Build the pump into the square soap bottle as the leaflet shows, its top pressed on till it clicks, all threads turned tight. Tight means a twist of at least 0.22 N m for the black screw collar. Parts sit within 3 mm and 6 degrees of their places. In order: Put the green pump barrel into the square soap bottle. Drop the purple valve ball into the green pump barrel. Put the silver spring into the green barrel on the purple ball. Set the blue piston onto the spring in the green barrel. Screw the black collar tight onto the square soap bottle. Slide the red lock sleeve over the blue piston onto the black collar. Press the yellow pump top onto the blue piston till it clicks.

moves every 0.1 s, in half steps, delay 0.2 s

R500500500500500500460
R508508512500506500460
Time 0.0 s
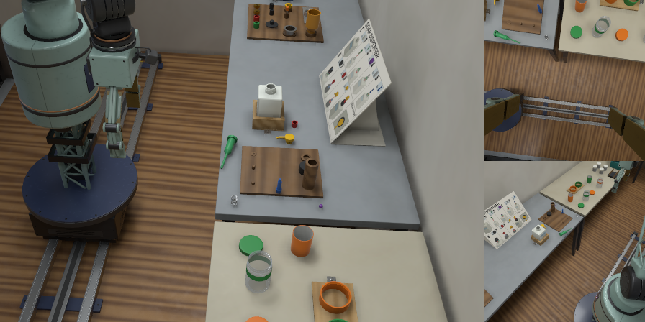C543 R436701494500600500497500400176e388555582

R519520528498514502460
R531534549496522501460
R540542565494530501460
R544548574492534500460
R548548577492536500460
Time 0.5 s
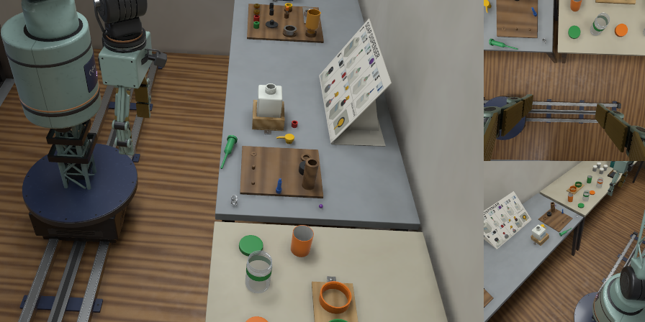C543 R442708504499600497480497402120e392554586

R546548577494534499460
R546550575495534497460
R546550575495536497473
R546548577495536497500
R544548576495536497500
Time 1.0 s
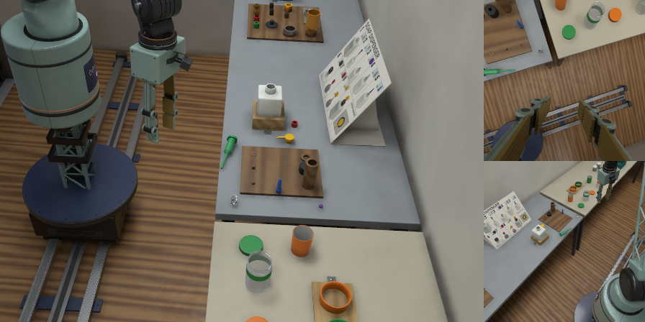C543 R454722524497599490448490415050e403553595

R544550574495534497500
R544548572495534495500
R543546570495532495500
R539544569495532495500
R541544568495532495500
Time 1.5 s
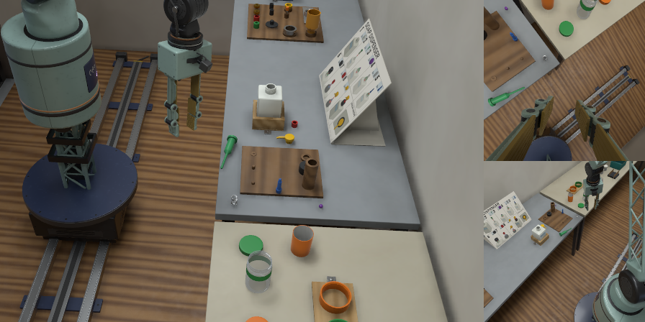C543 R466736545495598483424486437050e417557603

R540544565495530495500
R538542563495528493500
R538544565495528493500
R538544565495530493500
R540542563495530493500
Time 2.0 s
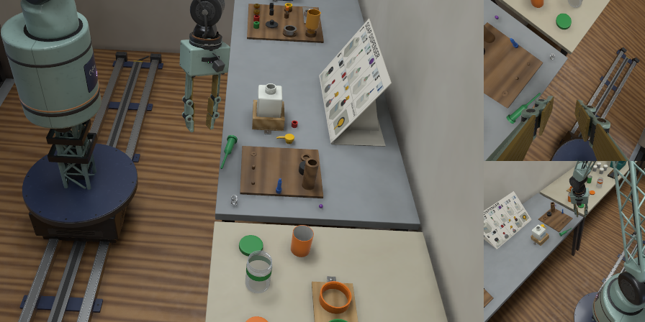C543 R477748563494597478408486463050e432563611

R538542565495530493500
R540544565493530493500
R539546567493530493500
R543546570494530491500
R544548572494532491500
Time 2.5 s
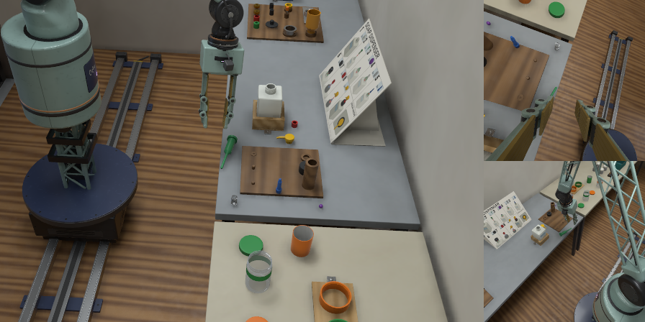C543 R488760581493596473401490492050e449571622

R544546572494532491500
R541546570494530491500
R532538555494524491500
R523526537495516493500
R512514521499508496500
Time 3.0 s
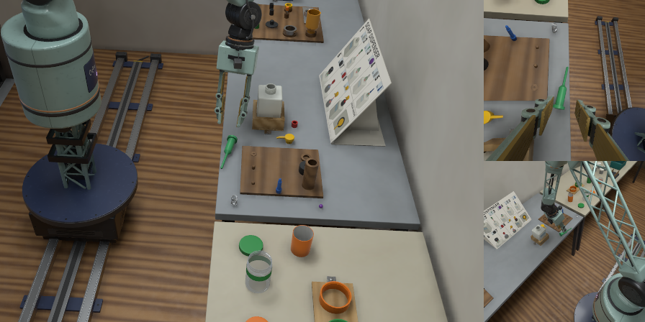C543 R499772599491594468402498521050e464583636

hold
R500500500502500498500
hold
hold
R500512498
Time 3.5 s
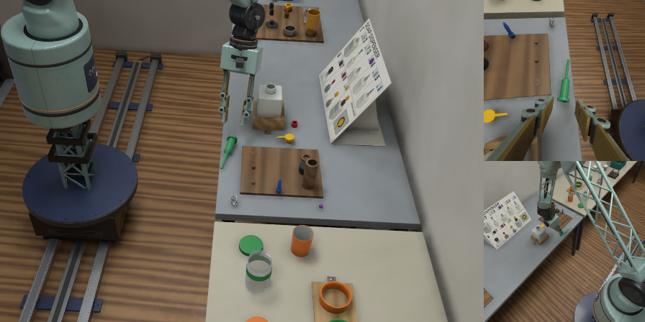C543 R501774602492594468403500525050e466584638

R503532496
R501546494
R499550494
R501544494
R501540496
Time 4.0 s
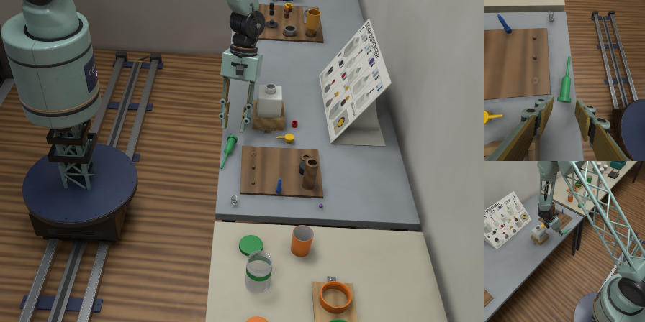C543 R501782601491594468403499525050e471591636

R500530498
R498524498
R500514498
hold
hold
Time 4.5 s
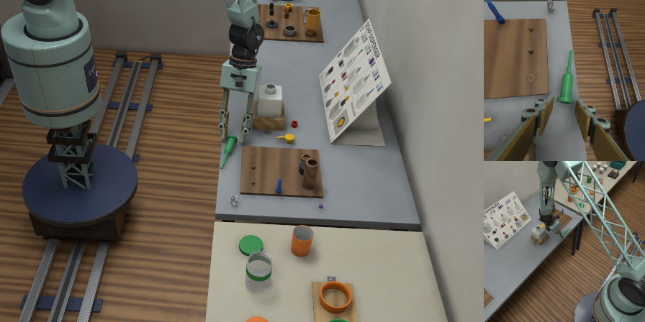C543 R501790600492594468403500524050e475598635

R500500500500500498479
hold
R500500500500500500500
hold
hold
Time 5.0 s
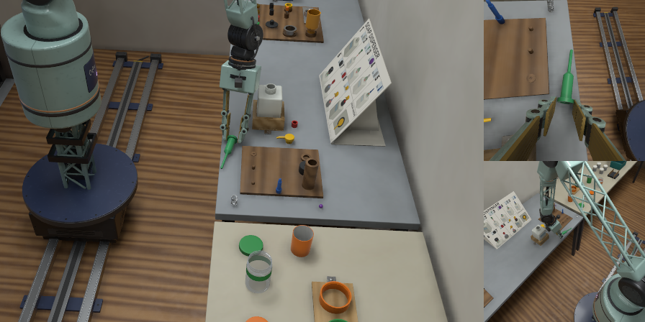C543 R501790600492594468403500524034e475597634

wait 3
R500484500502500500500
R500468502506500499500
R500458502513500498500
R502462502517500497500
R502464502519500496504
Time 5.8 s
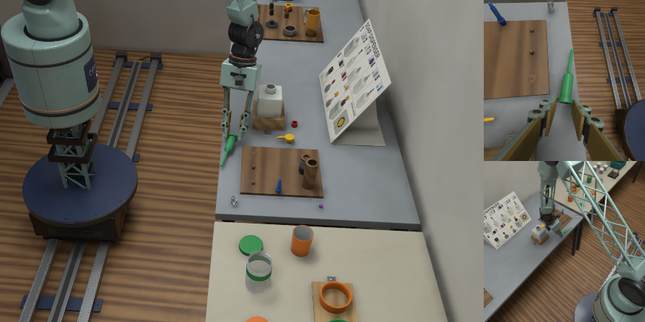C543 R501786600493595470403500524035e471592633

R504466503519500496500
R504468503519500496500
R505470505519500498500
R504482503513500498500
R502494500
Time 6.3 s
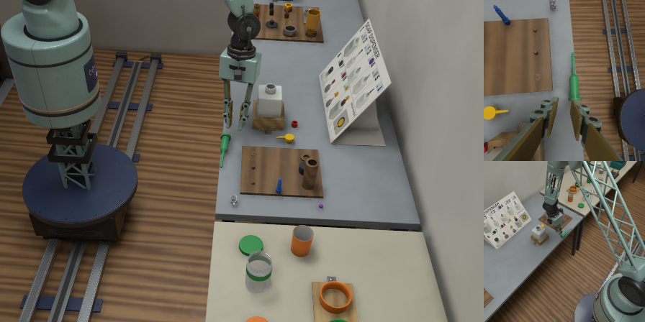C543 R502776601496599486403500524029e461583626

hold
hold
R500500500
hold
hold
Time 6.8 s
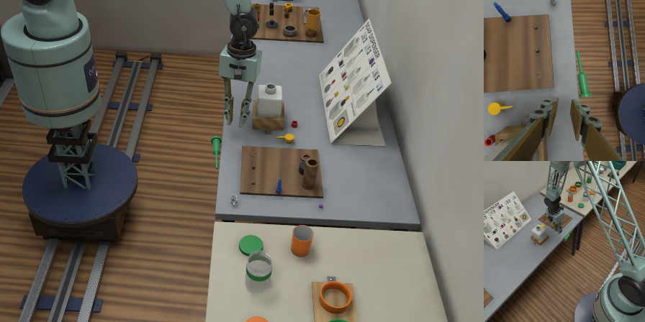C543 R502774602497599490403499524029e460582625

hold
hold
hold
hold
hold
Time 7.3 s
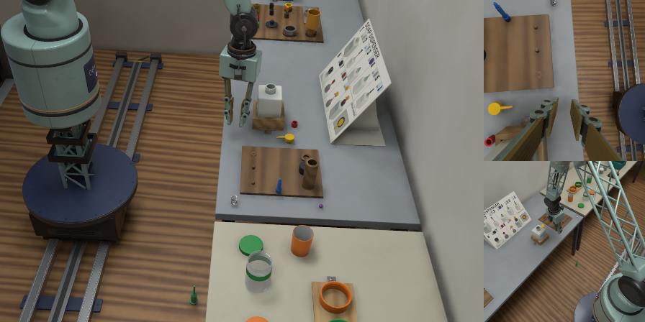C543 R502774602497599490403499524029e460582625

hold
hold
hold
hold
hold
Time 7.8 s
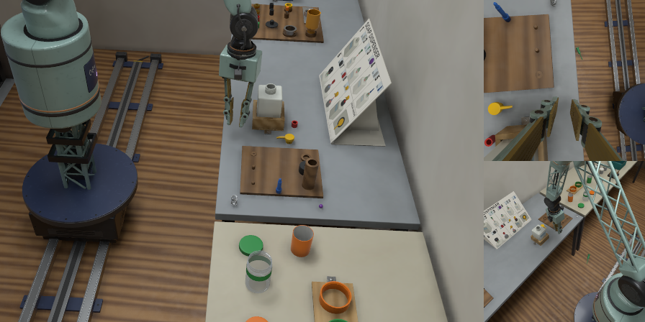C543 R502774602497599490403499524029e460582625

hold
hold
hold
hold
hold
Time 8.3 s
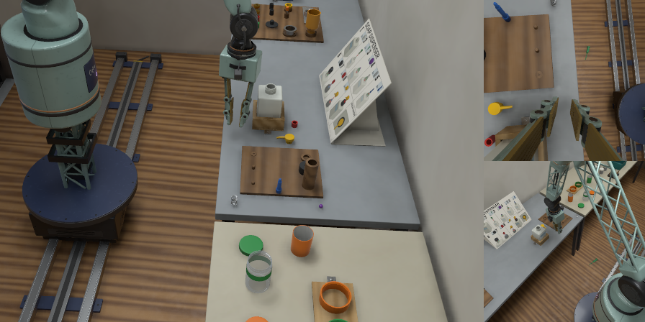C543 R502774602497599490403499524029e460582625

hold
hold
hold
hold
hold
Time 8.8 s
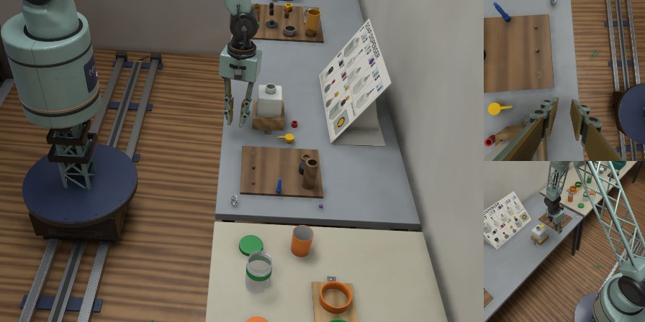C543 R502774602497599490403499524029e460582625

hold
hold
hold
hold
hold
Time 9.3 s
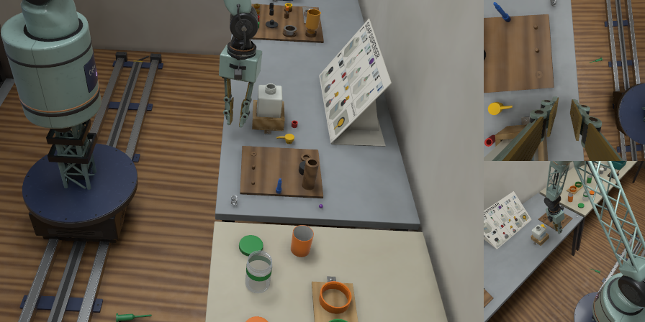C543 R502774602497599490403499524029e460582625

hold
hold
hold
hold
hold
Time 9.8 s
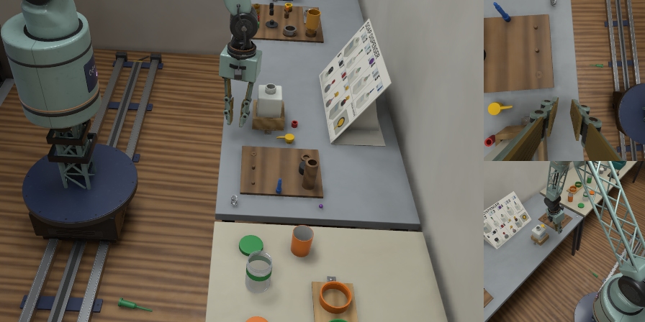C543 R502774602497599490403499524029e460582625

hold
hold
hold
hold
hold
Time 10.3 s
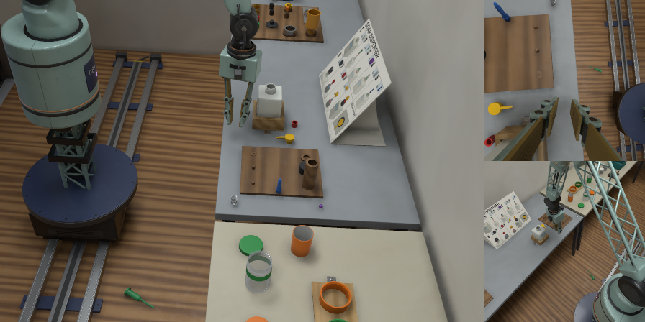C543 R502774602497599490403499524029e460582625

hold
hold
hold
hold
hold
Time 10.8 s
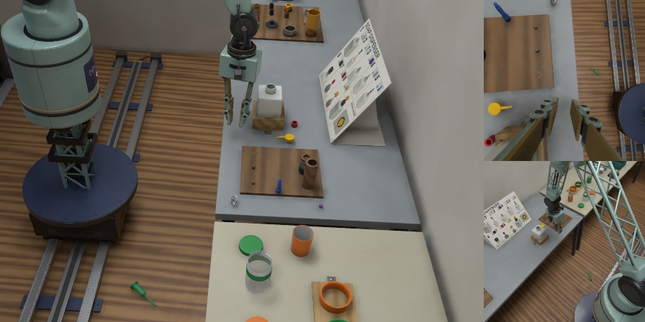C543 R502774602497599490403499524029e460582625

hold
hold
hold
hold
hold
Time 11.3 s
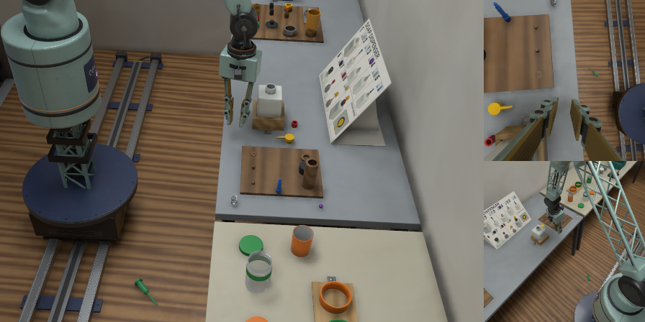C543 R502774602497599490403499524029e460582625

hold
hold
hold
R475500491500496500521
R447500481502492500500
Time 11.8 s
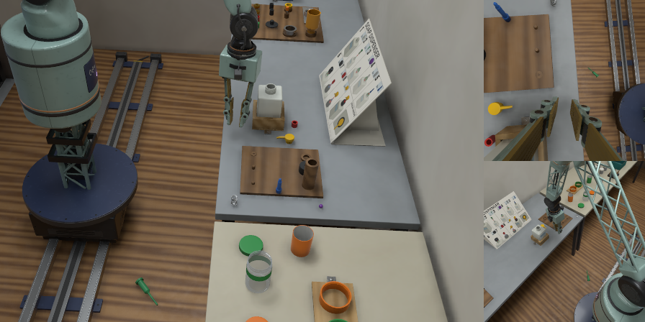C543 R502774602497599490403499524029e460582625

R422504470506490499500
R408512463508488500500
R402520460511486498500
R406526462511486498500
R413532464508486500500
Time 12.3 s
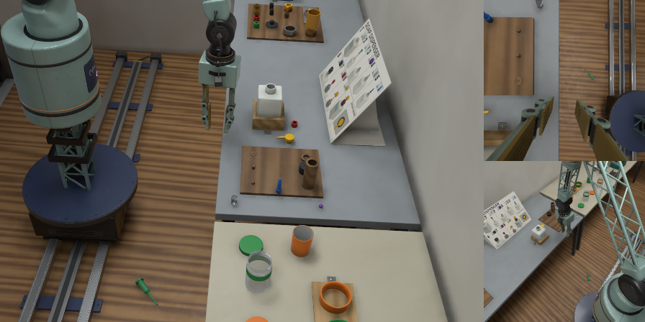C543 R481777593499600495401500513050e452579612

R421538469506488501500
R423548468504488501500
R421558467502486500500
R423566468502484502500
R428570471500484502500
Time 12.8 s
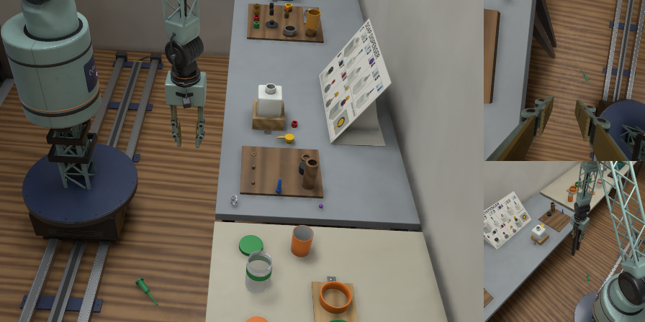C543 R458789584501600499400501501050e448587591

R432576472500486500500
R434582474498486500500
R439588477496486499500
R444590483496486501500
R448594485494486501500
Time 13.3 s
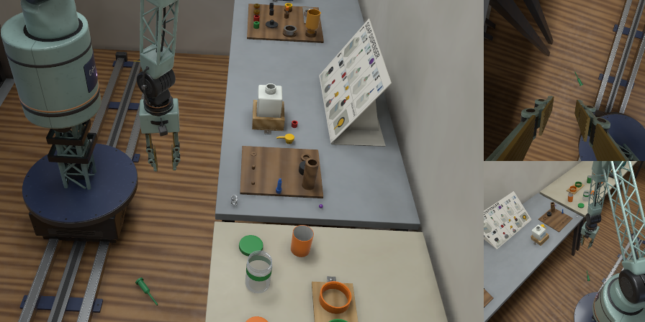C543 R440811577502600500401502487050e447609568

R452596486494486499500
R453598488494486499500
R459598492494484499500
R462600496492484498500
R462600496493486496500
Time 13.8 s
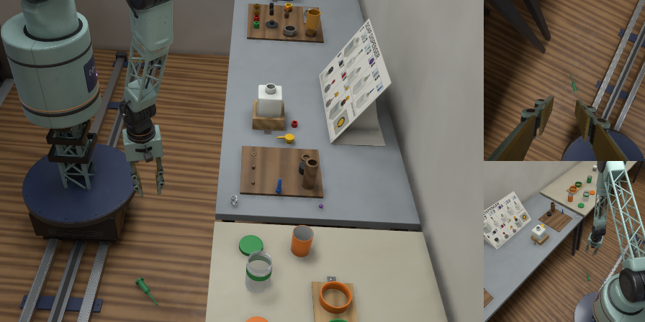C543 R427838573503600498404502473050e447640549

R464602499493486496500
R467602501492486498500
R469604504492486498500
R471604504494486499500
R472602507494486499500
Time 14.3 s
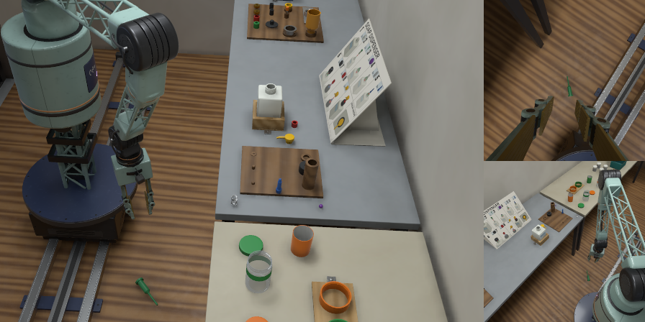C543 R417866573506600493409503460050e444676538

R474604509494486499500
R474604509492486498500
R475604511494486499500
R477604514494486499500
R477604514494486499500
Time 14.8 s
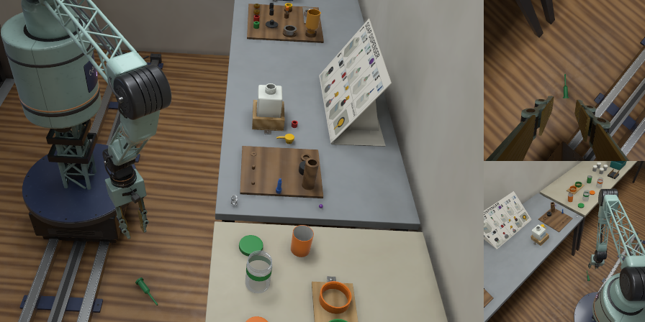C543 R410895575509599490415502447050e438710535

R479598514496488499500
R480592516498488500500
R485572515498490500500
R490548510498494500500
R495524505
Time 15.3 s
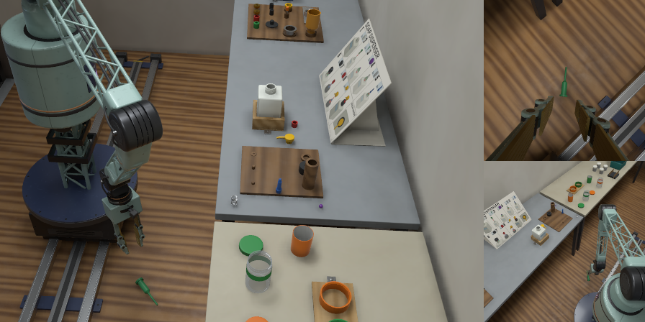C543 R404921578510599488422501438050e431737537

hold
hold
R500498500500498502500
R500504500
R500516500500500500500e500518500
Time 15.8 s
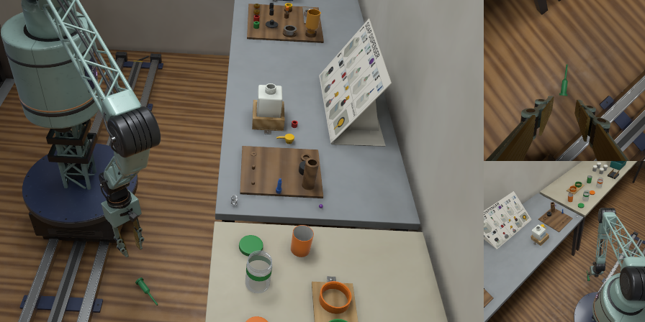C543 R404924579510599488423500436050e430740538

R500530500e498532500
R500542502e500542502
R500546500e499546504
R500546500e500546502
R500542500e500542500
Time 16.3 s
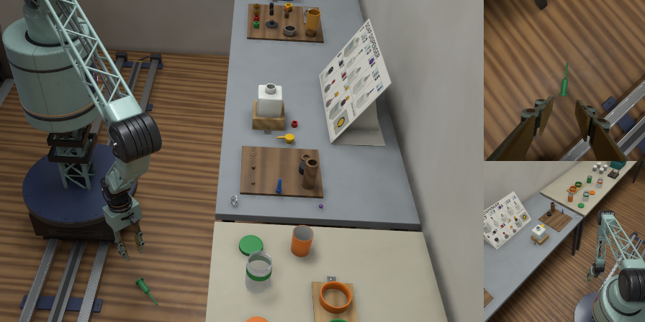C543 R404933579510599488423500436050e430749539

R500540500e500540500
R500536498e500538500
R500536498e500538500
R500538500e500540500
R500542500e500542500
